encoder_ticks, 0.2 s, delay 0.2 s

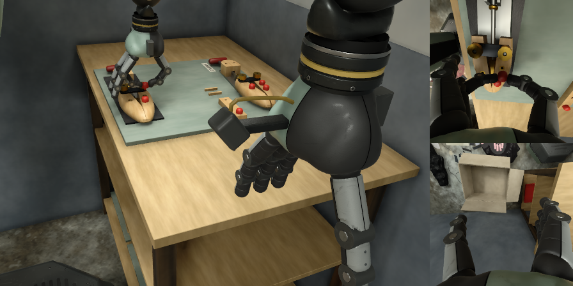R joints 6 120 -20 107 -68 25 15, 375 -569 219, 0 0 -100, 0 100 0, 126, tips 0 -75 145, 23 74 147, 0 74 147, -23 74 147. L joints 99 26 -112 121 -71 0 3, 403 105 71, -5 0 -100, 100 -2 -5, 13, tips 0 18 129, 23 -77 145, 0 -13 131, -23 -78 145. Torso joints 745. Base. Camera 181 -767 467, 38 76 -53, 91 -41 6
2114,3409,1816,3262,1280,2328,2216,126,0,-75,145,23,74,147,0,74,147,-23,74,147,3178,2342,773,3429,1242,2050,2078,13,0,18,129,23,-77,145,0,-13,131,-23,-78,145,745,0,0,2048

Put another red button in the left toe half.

2115,3409,1815,3262,1280,2328,2216,126,0,-75,145,23,74,147,0,74,147,-23,74,147,3153,2341,759,3418,1253,2022,2066,0,0,14,127,23,-77,145,0,-6,128,-23,-79,145,745,0,0,2048
